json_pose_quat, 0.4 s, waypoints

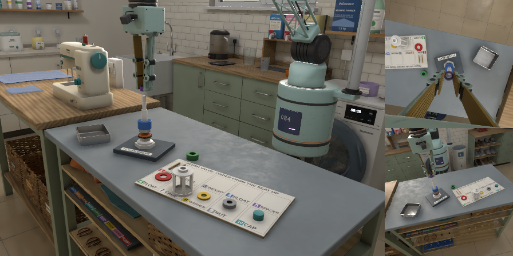R 925 -79 247, 0 0 -100, 6 -100 0, 28. Camera 1529 843 477, -63 -70 -33, -75 66 3
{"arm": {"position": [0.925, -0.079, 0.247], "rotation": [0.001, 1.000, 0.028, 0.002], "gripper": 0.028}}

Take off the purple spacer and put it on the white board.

{"arm": {"position": [0.915, -0.002, 0.262], "rotation": [0.001, 1.000, 0.029, -0.002], "gripper": 0.019}}
